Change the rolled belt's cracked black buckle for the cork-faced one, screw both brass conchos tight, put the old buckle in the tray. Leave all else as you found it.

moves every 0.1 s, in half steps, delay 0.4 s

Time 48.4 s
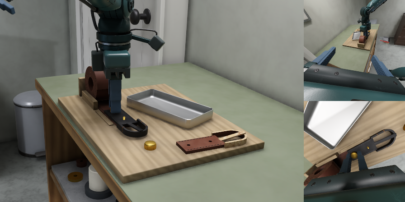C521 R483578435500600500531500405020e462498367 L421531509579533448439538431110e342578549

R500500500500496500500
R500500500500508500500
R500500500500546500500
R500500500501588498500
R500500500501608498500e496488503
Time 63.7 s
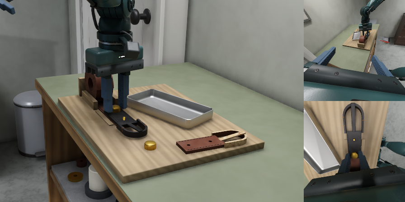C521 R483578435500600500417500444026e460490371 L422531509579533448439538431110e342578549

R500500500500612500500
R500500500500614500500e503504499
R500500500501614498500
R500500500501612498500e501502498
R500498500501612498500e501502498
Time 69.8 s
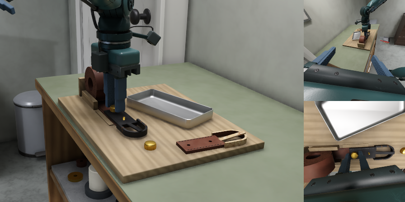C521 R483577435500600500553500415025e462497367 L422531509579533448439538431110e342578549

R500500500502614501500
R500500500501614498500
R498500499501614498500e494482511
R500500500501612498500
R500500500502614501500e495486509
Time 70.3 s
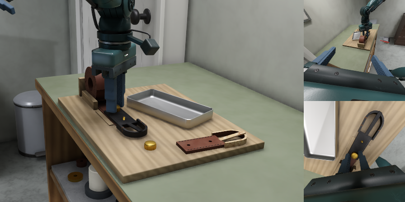C521 R483577435500600500455500411025e461493370 L422531509579533448439538431110e342578549

R500498500502612501500e499498502
R500500500501612498500e501502498
R500500500501612498500e502506496
R500500500500612500500
R500500500500614500500e501504498
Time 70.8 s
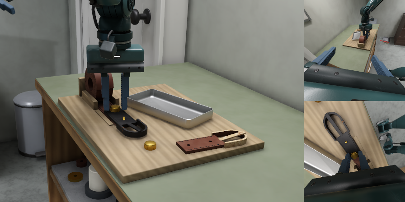C521 R483577435500600500400500493025e459488372 L422531510579533448439538431110e342578549

R500500500501612498500
R498502499501614498500e499500497
R500498500501612498500e501502498
R500500500502612501500e500500500
R501500498502612501500e501502498
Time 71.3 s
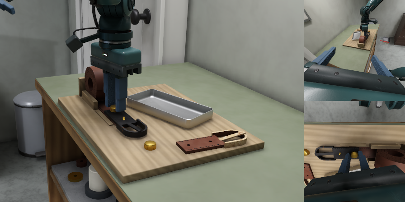C521 R483577436500600500442500581025e459489372 L421531510579533448439538431110e342578549

R500500500501612498500e499498502
R500500500501614498500e500502500
R500500500500614500500e499498502
R500500500502614501500
R500500500500612500500
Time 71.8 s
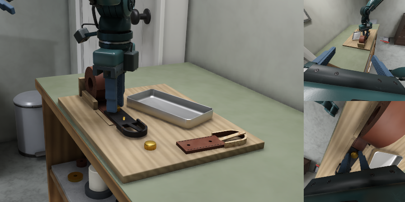C521 R483577435500600500530500595025e459489372 L422531509579533448439538431110e342578549

R500500500500606500500e492478518
R500500500501568498500
R500500500500528500500
hold
R500500500500500500484
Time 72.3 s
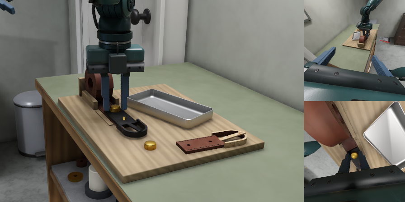C521 R483577435500600500599500515025e458486374 L422531509579533448439538431110e342578549

R500500500
hold
hold
hold
hold
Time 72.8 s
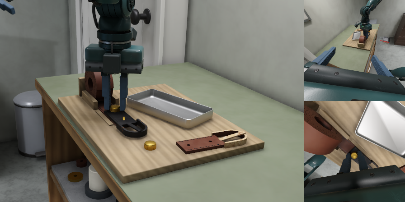C521 R483577435500600500600500493021e457484375 L422531509579533448439538431110e342578549

R500500500500454500500
R500500500500410500500e510522482
R500500500500390500500
R500500500499390502500
R500500500497388501500e508524486
R500500500500388500500
R500500500500388500500
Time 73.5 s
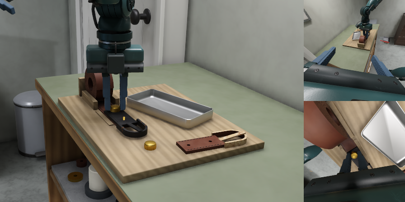C521 R483577435500600500597500524020e458486374 L422531509579533448439538431110e342578549

R500500500498390499500e508520490
R500500500497390501500
R500500500499390502500
R500500500499388502500e504518493
R500500500498390499500
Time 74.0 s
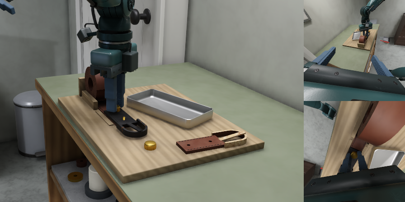C521 R483577435500600500531500595020e460492370 L422531509579533448439538431110e342578549

R500500500498392499500
R500500500498388499500
R500500500499388502500e502500501
R500500500497388501500
R502500501498388499500
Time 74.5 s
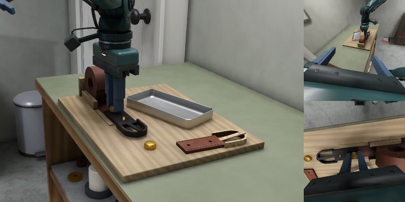C521 R483577435500600500444500583020e461497368 L422531509579533448439538431110e342578549

R500500500500388500500e498498499
R500500500500390500500
R502500501498390499500
R502500501499388502500
R502500501499388502500e499496502
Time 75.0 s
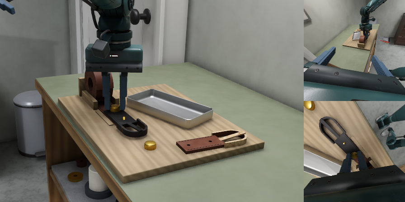C521 R483577435500600500401500487020e462497368 L422531509579533448439538431110e342578549

R502500501500388500500
R500500500498390499500
R500500500498390499500e499498502
R500498500499398502500
R500490500499434502500
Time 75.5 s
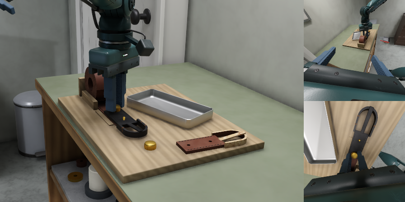C521 R483577435500600500449500414020e462497368 L421531509579533448439538431110e342578549

R500482500500474500500
hold
R500494500500500500500
hold
hold
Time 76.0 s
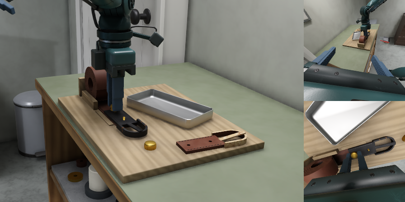C521 R483576435500600500543500410020e461497367 L422531509579533448439538431110e342578549

hold
R516496488500510500500
R534492475500520500500
R553492463500528500500
R560496458500534500500
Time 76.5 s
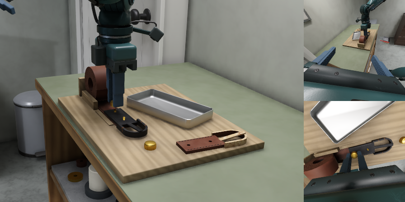C521 R483574435500600500545500411020e461496367 L422531509579533448439538431110e342578549

R565498456500536500500
R566500454501538498500
R566502452501538498500
R565504453500538500500
R552516465498534499500e505500512
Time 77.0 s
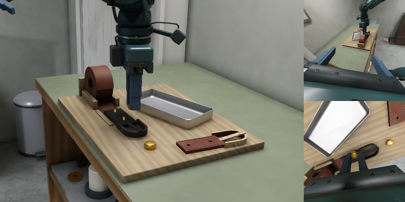C521 R494573427500600500524500403020e460497364 L422531509579533448439538431110e342578549

R534530475498526499500e507502513
R517532489500516500500
R505528496500508500510
R502516501
hold
